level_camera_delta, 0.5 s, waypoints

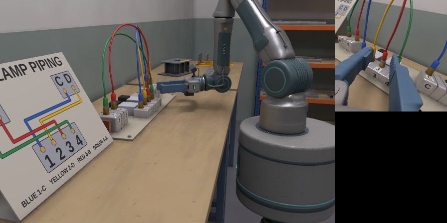R -30 277 1298, -98 3 -17, -17 1 99, 44. Base. Camera 374, 0 28 96, 100 0 0

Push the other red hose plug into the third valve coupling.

R582479542502496483501 B500501500
